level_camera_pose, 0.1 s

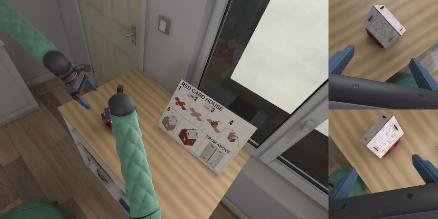R -120 655 501, -17 88 45, 94 -1 35, 108. L -263 656 601, 48 88 0, 0 0 -100, 108. Camera 864, 10 76 65, 99 -12 0
R470664375483588545594499535108 L434664400548588500500500400108

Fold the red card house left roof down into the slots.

done
